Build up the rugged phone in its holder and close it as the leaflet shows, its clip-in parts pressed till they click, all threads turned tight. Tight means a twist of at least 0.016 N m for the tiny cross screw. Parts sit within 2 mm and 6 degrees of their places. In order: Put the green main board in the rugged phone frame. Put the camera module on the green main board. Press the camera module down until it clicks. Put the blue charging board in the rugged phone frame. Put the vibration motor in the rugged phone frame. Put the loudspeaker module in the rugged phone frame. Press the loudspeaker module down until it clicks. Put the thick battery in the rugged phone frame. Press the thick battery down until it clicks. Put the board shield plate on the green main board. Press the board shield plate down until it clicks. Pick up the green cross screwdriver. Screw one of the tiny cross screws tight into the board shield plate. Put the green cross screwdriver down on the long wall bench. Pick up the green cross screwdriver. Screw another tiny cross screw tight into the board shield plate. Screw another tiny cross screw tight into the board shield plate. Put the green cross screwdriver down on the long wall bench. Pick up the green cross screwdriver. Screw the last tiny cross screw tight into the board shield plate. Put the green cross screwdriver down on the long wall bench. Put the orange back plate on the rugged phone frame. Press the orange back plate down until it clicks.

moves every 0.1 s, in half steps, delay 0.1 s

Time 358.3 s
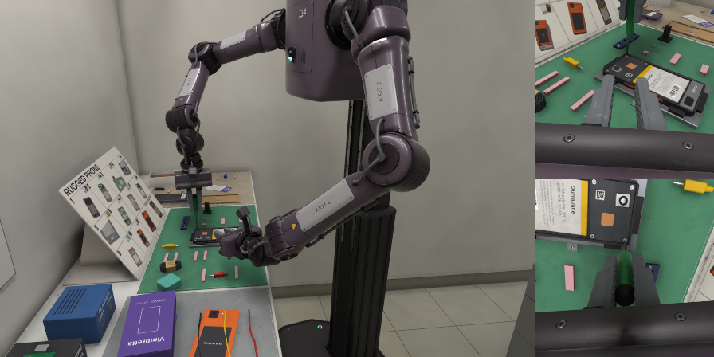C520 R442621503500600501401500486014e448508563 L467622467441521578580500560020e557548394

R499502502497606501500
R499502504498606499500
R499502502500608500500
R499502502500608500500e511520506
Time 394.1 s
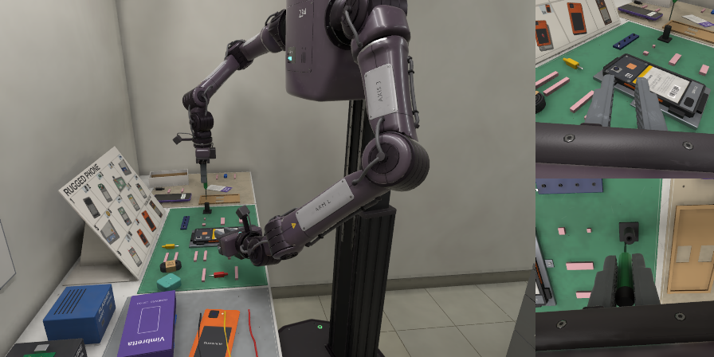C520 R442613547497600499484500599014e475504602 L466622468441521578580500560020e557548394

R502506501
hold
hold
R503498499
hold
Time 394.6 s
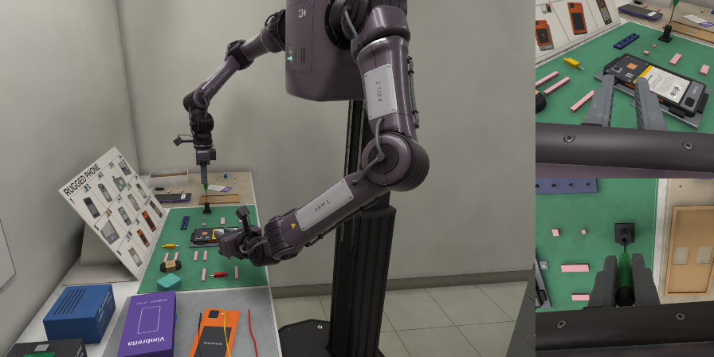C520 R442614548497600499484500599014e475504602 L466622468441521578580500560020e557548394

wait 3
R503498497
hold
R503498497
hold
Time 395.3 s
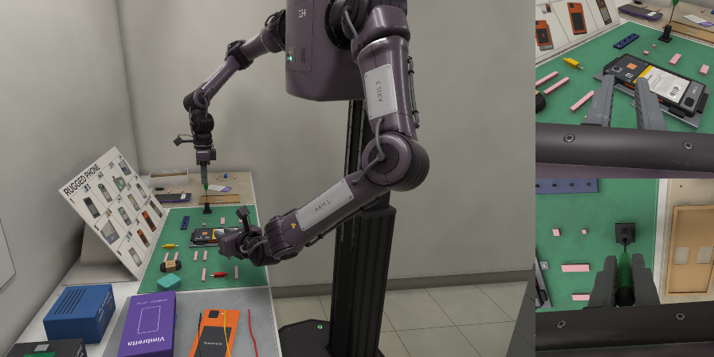C520 R442614547497600499484500599014e475504602 L466622468441521578580500560020e557548394

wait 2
R501502498
R500510500
R502524501
R503536499
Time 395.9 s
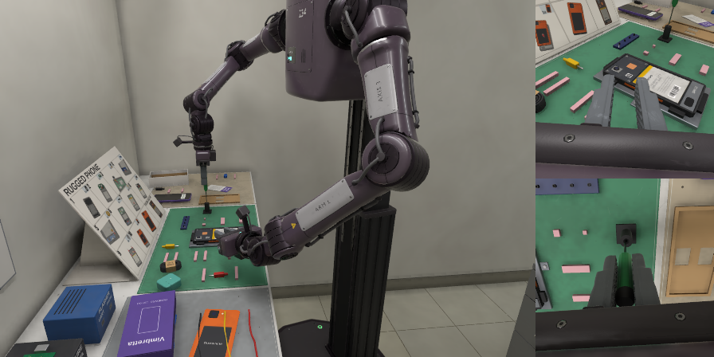C520 R442616547497600499484500599014e474505601 L466622468441521578580500560020e557548394

R503538499
R503534499
R503520499
hold
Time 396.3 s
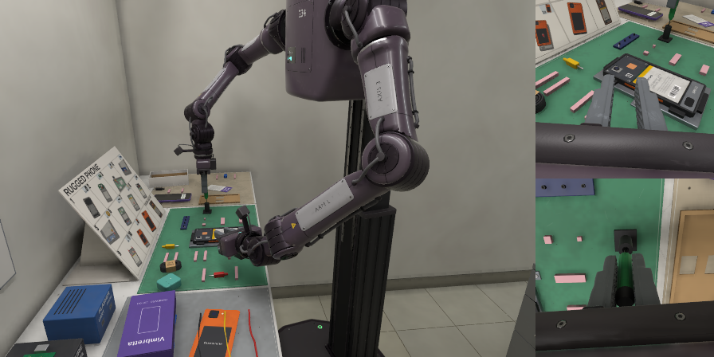C520 R442624547498600499484500599014e473509599 L466622468441521578580500560020e557548394

hold
R503498499500500500520
hold
hold
hold
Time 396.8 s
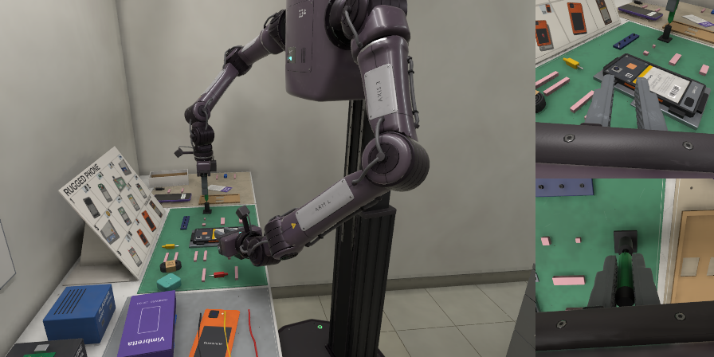C520 R442625547497600499484500599014e473509599 L466622468441521578580500560020e557548394

hold
hold
R502494501
R502478501
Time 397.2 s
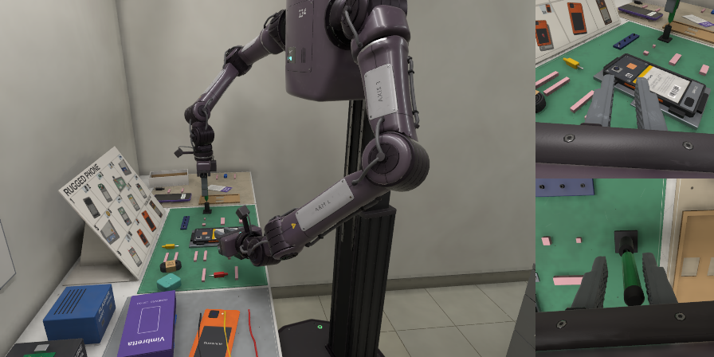C520 R442624547498600499484500599034e473509599 L466622468441521578580500560020e557548394

R503458499
R503440499
R502432501
R503442499
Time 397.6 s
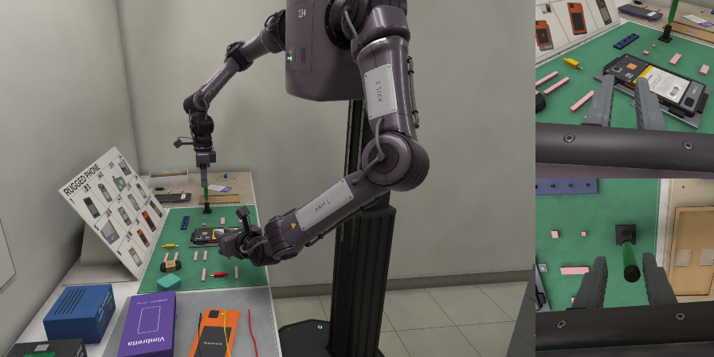C520 R442614547497600499484500599034e475505602 L466622468441521578580500560020e557548394

R503460499
R503480499
hold
R502498501
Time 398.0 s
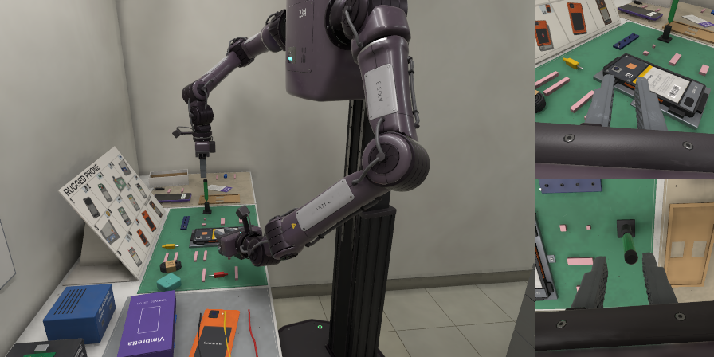C520 R442607547497600499484500599034e476501604 L466622468441521578580500560020e557548394

hold
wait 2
R503496499500492500500
R503492499500482500506
R504486500501474498500
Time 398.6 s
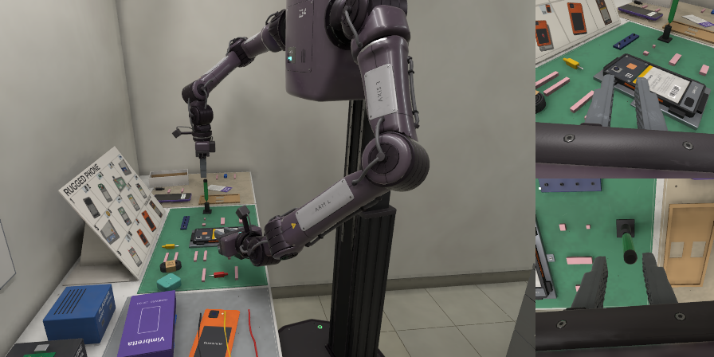C520 R442607547498600499479500598034e476501604 L466622468441521578580500560020e557548394

R507482498501468498511
R507482498501464498500
R504484500501464498500e494492498
R504490500503466499500e493494497
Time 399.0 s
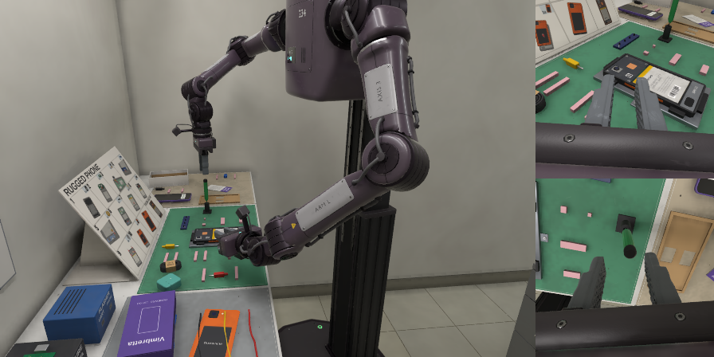C520 R442603547499600499456501590045e476499604 L466622468441521578580500560020e557548394

R504498500502470501500e495500496
R504516500500482500500
R504530500
R503522499
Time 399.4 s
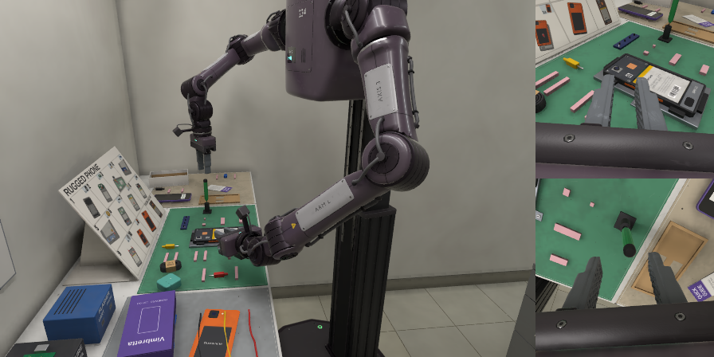C520 R443605547500600500440500580045e475500603 L466622468441521578580500560020e556548394

R502506501500500500500
hold
hold
hold
R501508503496500499500
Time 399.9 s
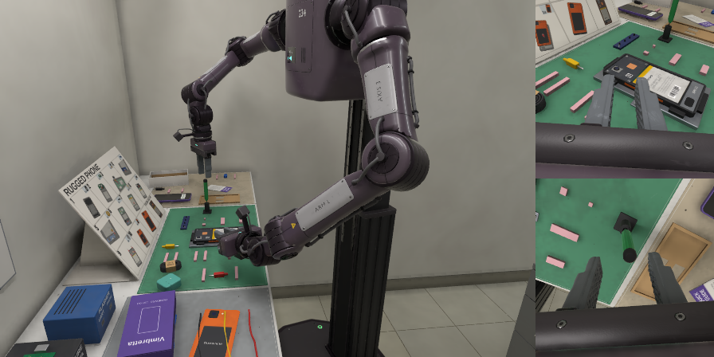C520 R443607547500600500440500580045e475501603 L466622468441521578580500560020e556548394

R499520508492500499492
R501534509
R503544503498500499484
R503548499
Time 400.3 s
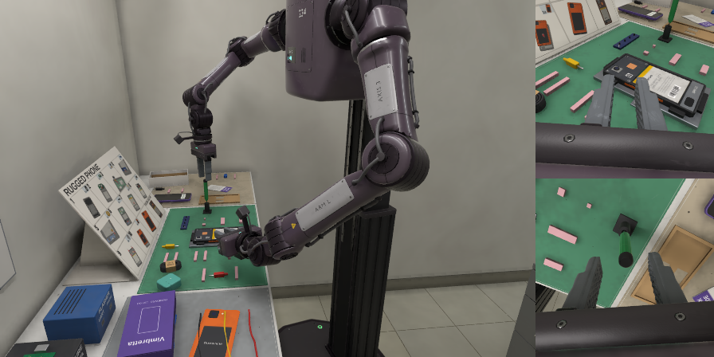C520 R443613549501600496440504580045e475503603 L466622468441521578580500560020e556548394

R501548496500500500483
R503542497
R503530497499500502500
R503514499
